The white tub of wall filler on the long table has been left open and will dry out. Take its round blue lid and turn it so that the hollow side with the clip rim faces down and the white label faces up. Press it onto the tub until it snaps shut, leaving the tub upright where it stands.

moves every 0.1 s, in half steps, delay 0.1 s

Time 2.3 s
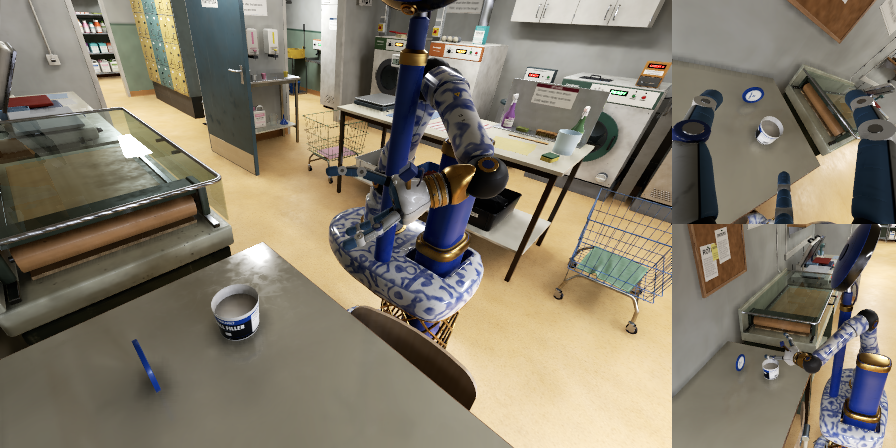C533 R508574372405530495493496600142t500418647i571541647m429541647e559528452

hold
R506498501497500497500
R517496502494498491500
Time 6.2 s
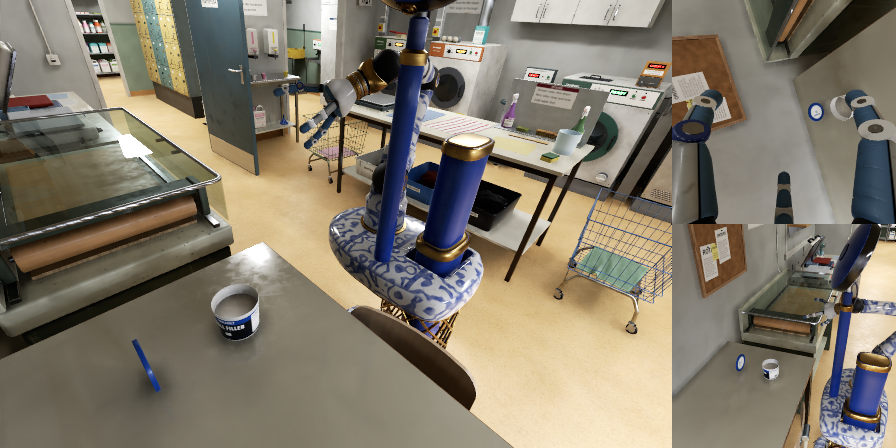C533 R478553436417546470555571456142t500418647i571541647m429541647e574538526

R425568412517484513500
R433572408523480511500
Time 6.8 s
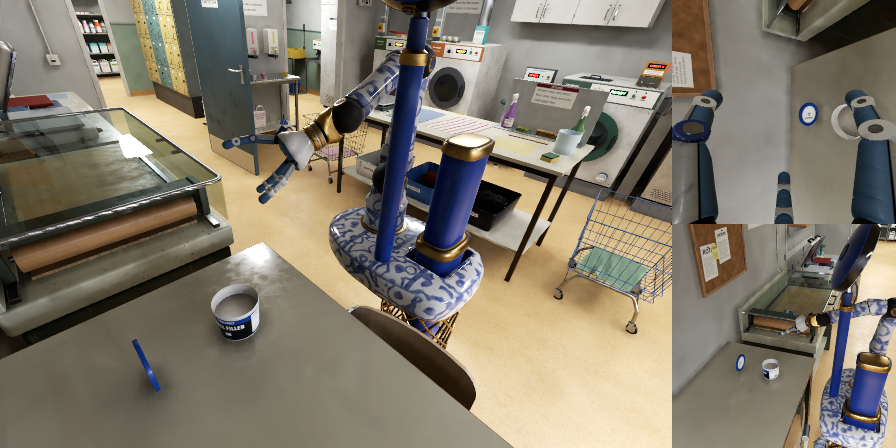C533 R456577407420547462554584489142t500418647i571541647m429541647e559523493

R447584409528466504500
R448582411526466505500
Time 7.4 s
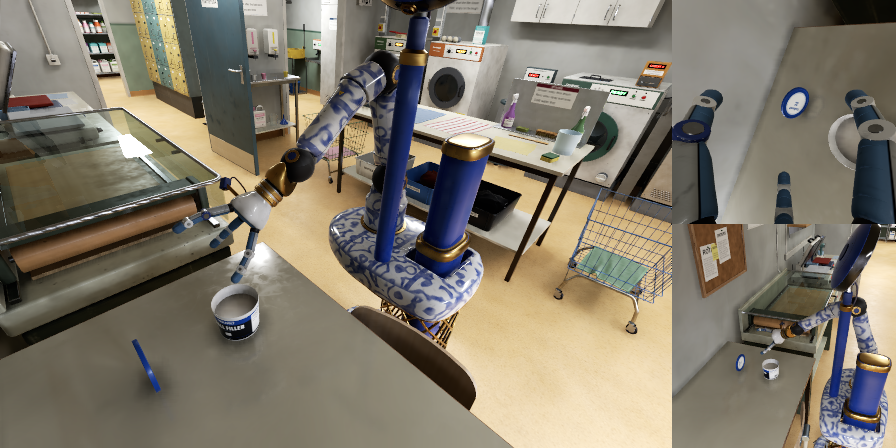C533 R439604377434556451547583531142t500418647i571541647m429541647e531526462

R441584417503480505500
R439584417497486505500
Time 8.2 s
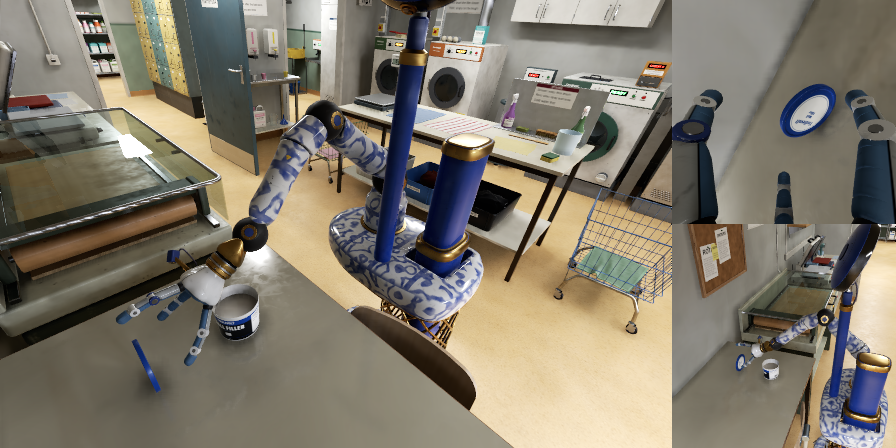C533 R420631351438552442538585536142t500418647i571541647m429541647e496552444

hold
hold
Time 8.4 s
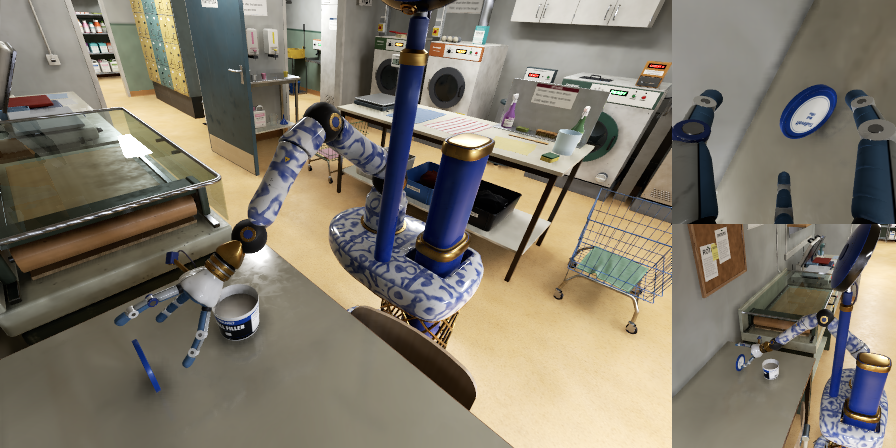C533 R419631351438552441538586535142t500418647i571541647m429541647e495553444

R498502500
R492508500
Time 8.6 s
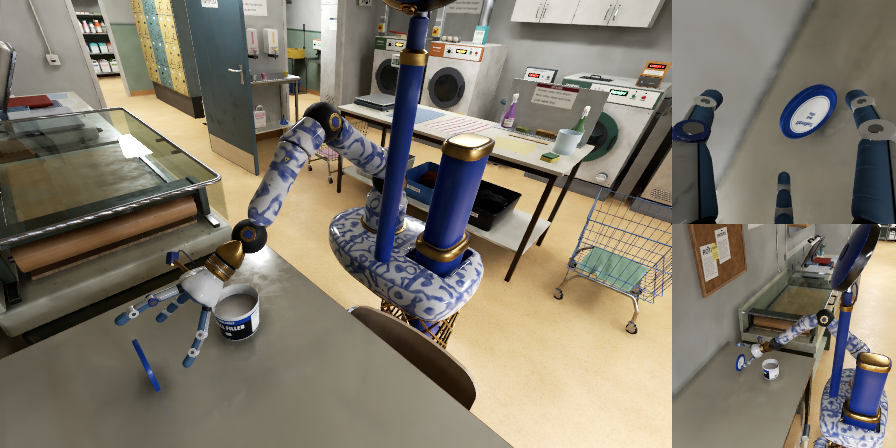C533 R419632351438552441538586535142t500418647i571541647m429541647e495553445

R485514497
R476520493
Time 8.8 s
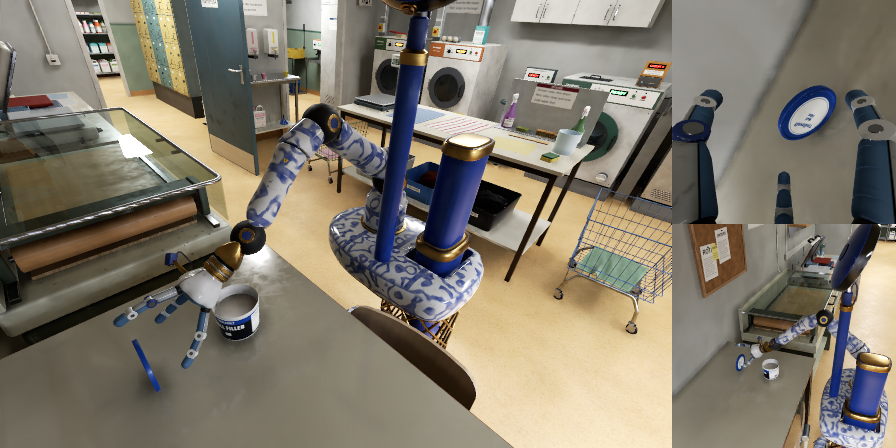C533 R418633351438552441538586535142t500418647i571541647m429541647e495554444

R469526488
R467526481
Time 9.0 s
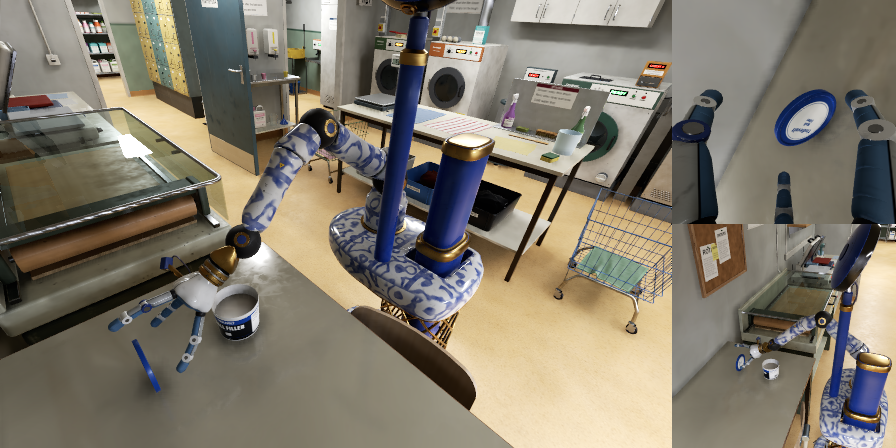C533 R415635350438552441538586535142t500418647i571541647m429541647e493557443

R470526476
R475522479
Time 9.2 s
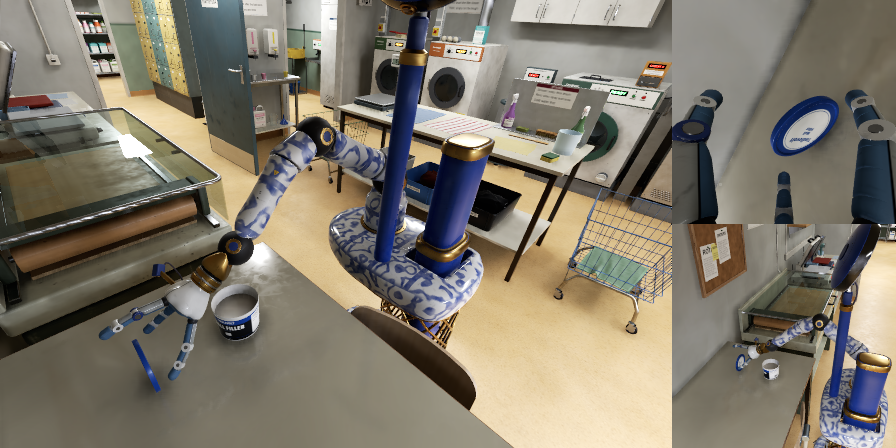C533 R412638348438552441538586536142t500418647i571541647m429541647e491561441

R480516482
R487510488
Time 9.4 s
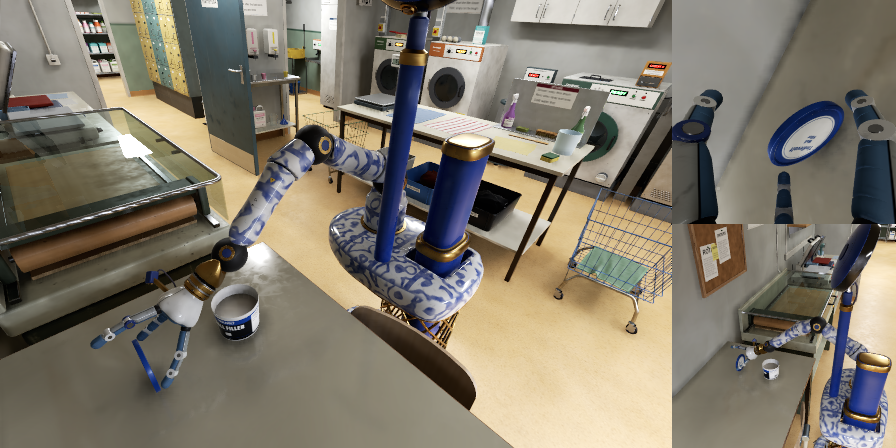C533 R409641345438552441538586536142t500418647i571541647m429541647e490565438

R494504493
R498502498
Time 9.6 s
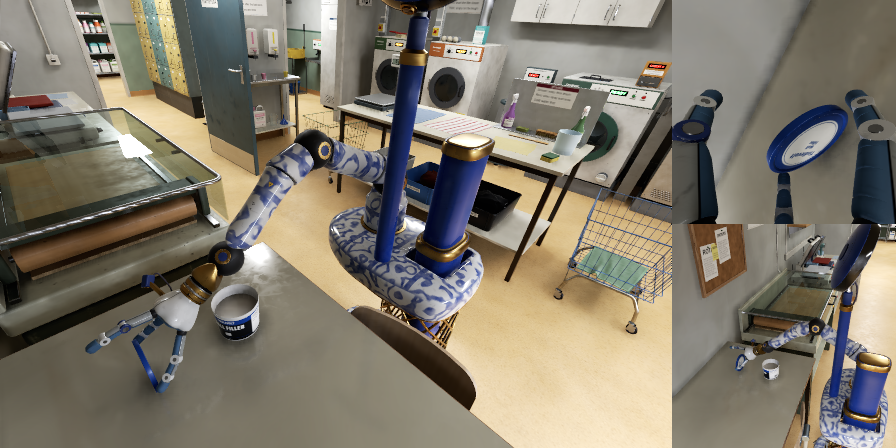C533 R408642344438552441538586535142t500418647i571541647m429541647e490567436

hold
hold
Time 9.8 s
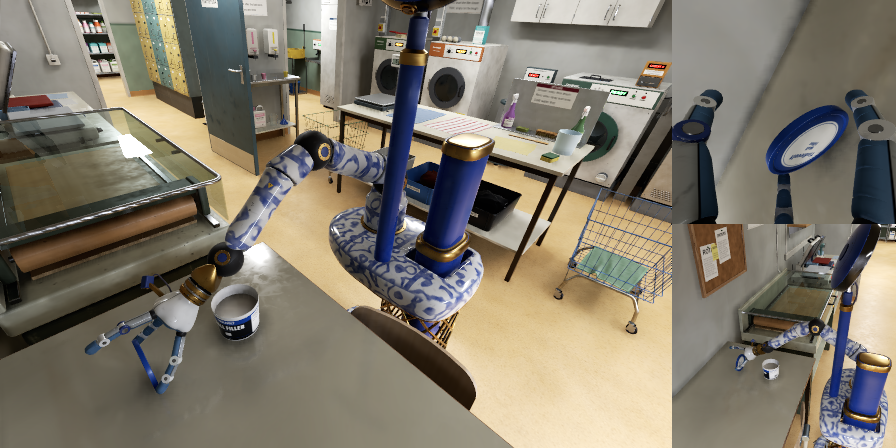C533 R407642344438552441538586535142t500418647i571541647m429541647e490568436

R500498500
hold
Ri499499500m501499500
hold
Ri498499500m502499500
Ri498499500m502499500
Ri497499500m503499500
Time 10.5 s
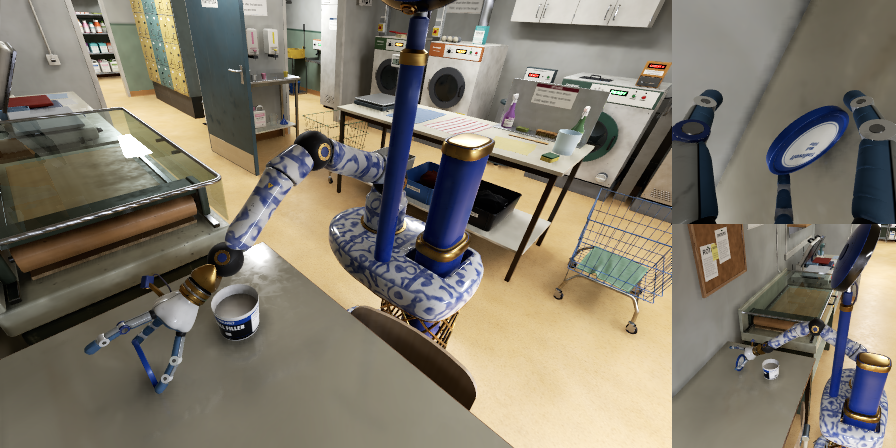C533 R407642344438552441538586535142t500418647i569540647m431540647e490568436

Ri497498500m503498500
Ri497498501m503498501
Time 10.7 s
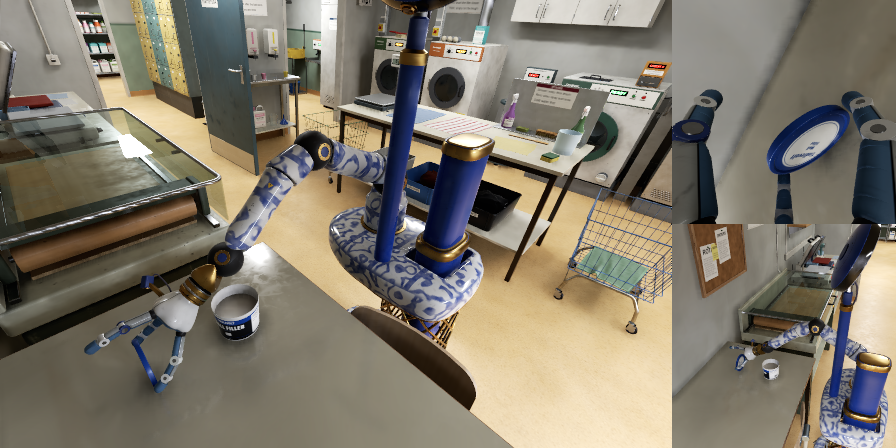C533 R407642344438552441538586535142t500418647i567539647m433539647e490568436

Ri496498501m504498501
Ri496498501m504498501
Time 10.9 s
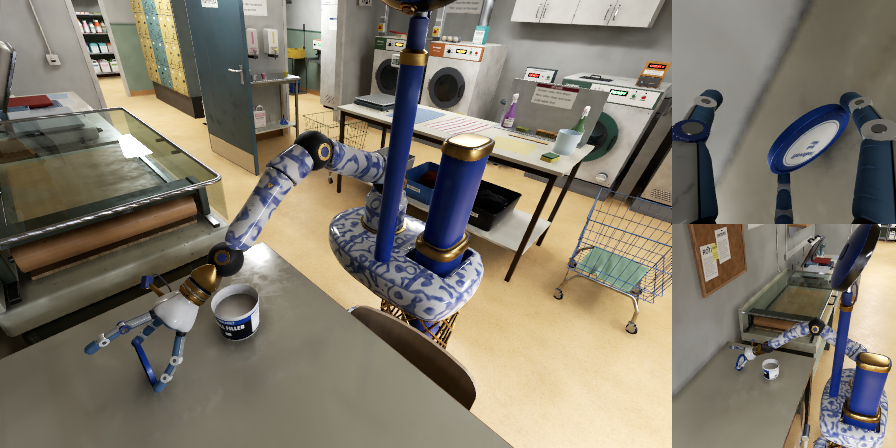C533 R407642344438552441538586535140t500418647i566538647m434538647e490568436

hold
Ri496499500m504499500
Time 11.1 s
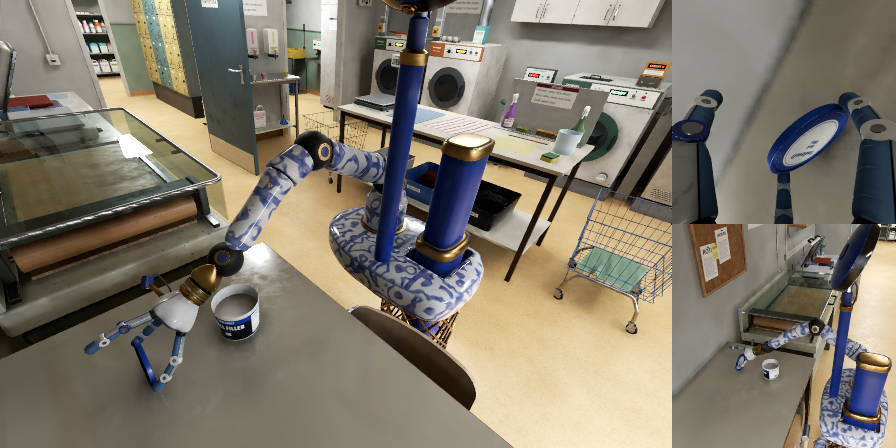C533 R407642344438552441538586535139t500418647i565537647m435537647e490568436

hold
hold
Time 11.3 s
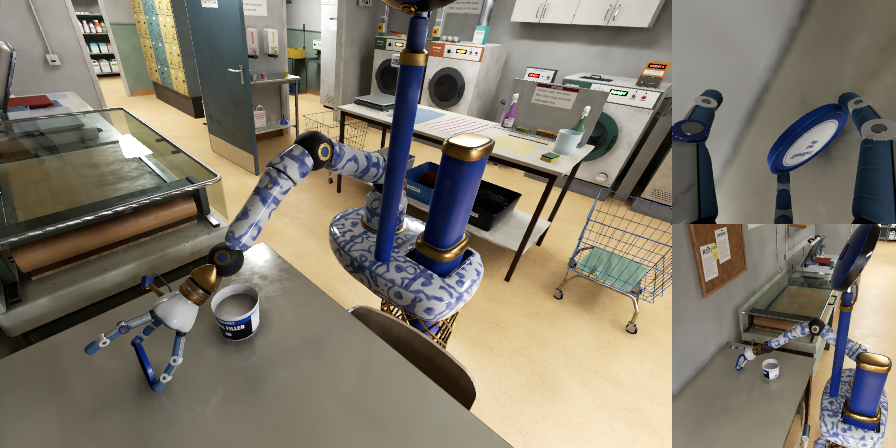C533 R407642344438552441538586535138t500418647i565537647m435537647e490568436

R503488503
R506478507498504498500
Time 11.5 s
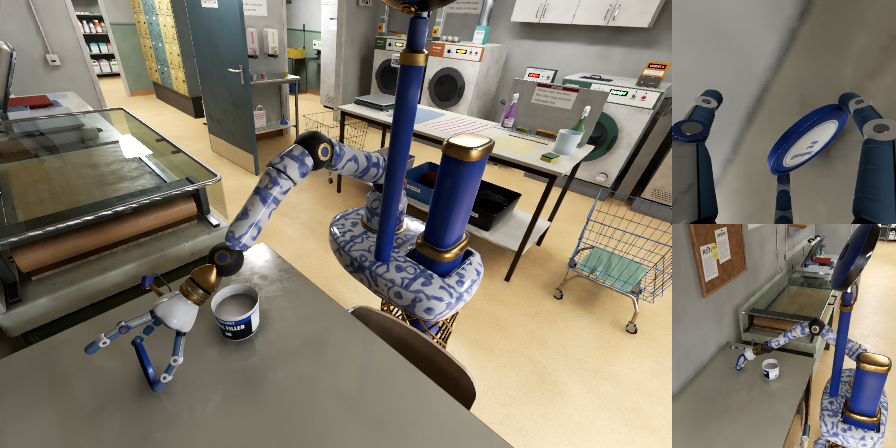C533 R407642344438552441538586535138t500418647i565537647m435537647e490568436

R511466512487518487500
R518456518474534473500
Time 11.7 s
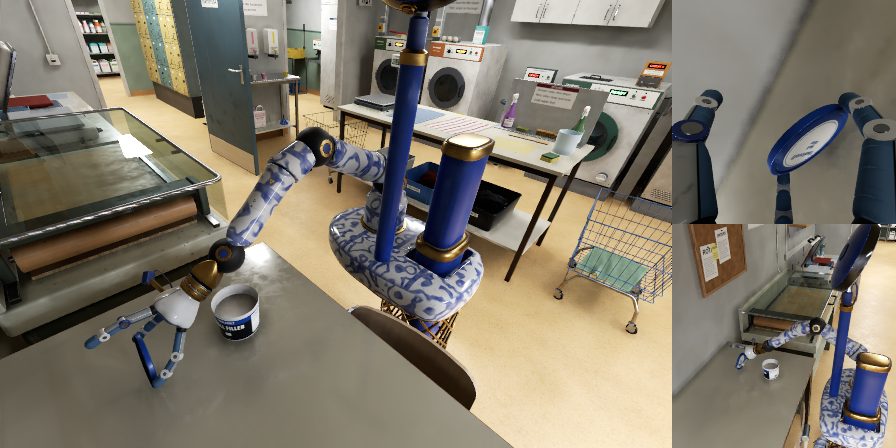C533 R408639345437551442540586532138t500418647i565537647m435537647e491566436

R529452530461546461500e539444510
R538450541453552453500e536440525
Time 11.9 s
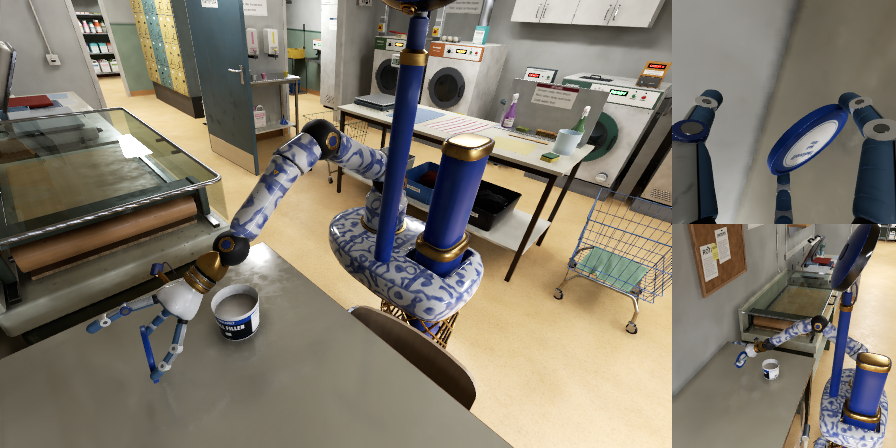C533 R410633347434552445554583514138t500418647i565537647m435537647e494561437

R541456546450554448500
R544464550449554446500
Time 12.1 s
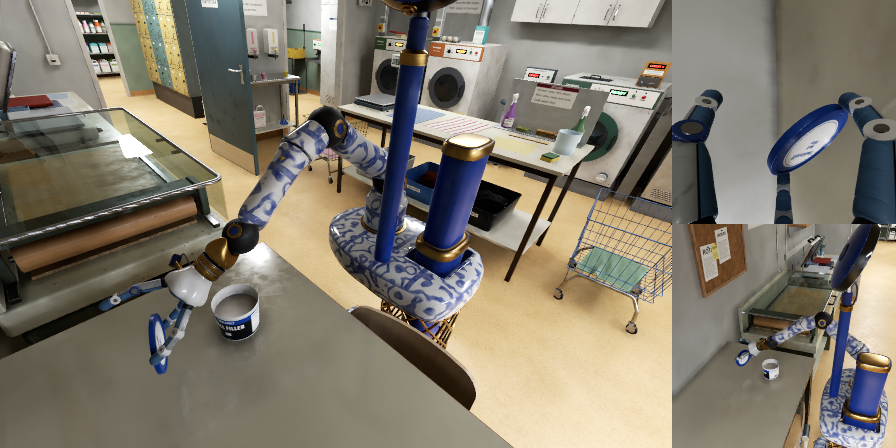C533 R415628352433554448568572487138t500418647i565537647m435537647e498554440

R546472551449552444500
R547478555450552441500
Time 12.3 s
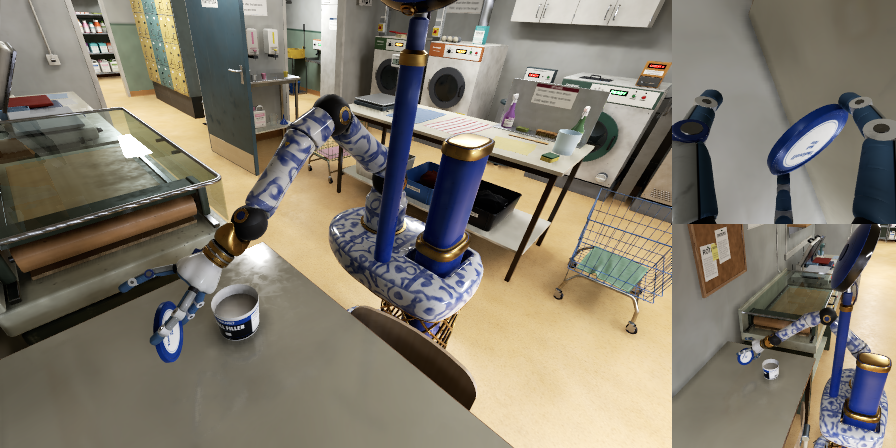C533 R420624357434557451575552459138t500418647i565537647m435537647e501549444

R547484555452550441500
R547488555454550440500
